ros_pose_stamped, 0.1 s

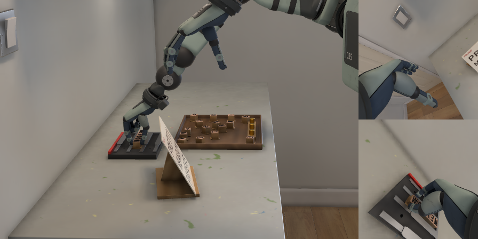R 639 -270 34, 0 0 -100, 97 -23 0, 8, tips 13 23 104, 13 51 105, 6 37 53, -8 36 47. L 520 213 329, 0 0 -100, -100 0 0, 81, tips 13 10 103, 18 -89 104, 3 -89 105, -11 -90 102. Base. Camera 642 1304 540, -8 -96 -28, -100 9 -4
right_pose: {position: {x: 0.6385, y: -0.2704, z: 0.0343}, orientation: {x: 0.785, y: 0.619, z: -0.002, w: 0.001}}
right_gripper: {position: 0.0079}
right_thumb: {thumb_x: 0.0125, thumb_y: 0.0234, thumb_z: 0.1043}
right_index: {index_x: 0.0130, index_y: 0.0506, index_z: 0.1055}
right_middle: {middle_x: 0.0058, middle_y: 0.0373, middle_z: 0.0531}
right_ring: {ring_x: -0.0082, ring_y: 0.0359, ring_z: 0.0465}
left_pose: {position: {x: 0.5200, y: 0.2132, z: 0.3287}, orientation: {x: 0.707, y: -0.707, z: 0.000, w: 0.000}}
left_gripper: {position: 0.0806}
left_thumb: {thumb_x: 0.0126, thumb_y: 0.0103, thumb_z: 0.1033}
left_index: {index_x: 0.0177, index_y: -0.0890, index_z: 0.1043}
left_middle: {middle_x: 0.0034, middle_y: -0.0895, middle_z: 0.1053}
left_ring: {ring_x: -0.0106, ring_y: -0.0901, ring_z: 0.1021}
base: {forward: 0.0000, left: 0.0000, turn_left: 0.000}

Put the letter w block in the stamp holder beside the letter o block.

right_pose: {position: {x: 0.6389, y: -0.2707, z: 0.0335}, orientation: {x: 0.785, y: 0.619, z: -0.002, w: 0.001}}
right_gripper: {position: 0.0000}
right_thumb: {thumb_x: 0.0145, thumb_y: 0.0344, thumb_z: 0.1013}
right_index: {index_x: 0.0150, index_y: 0.0395, index_z: 0.1025}
right_middle: {middle_x: 0.0057, middle_y: 0.0373, middle_z: 0.0530}
left_pose: {position: {x: 0.5202, y: 0.2134, z: 0.3286}, orientation: {x: 0.707, y: -0.707, z: -0.001, w: 0.001}}
base: {forward: 0.0000, left: 0.0001, turn_left: 0.000}
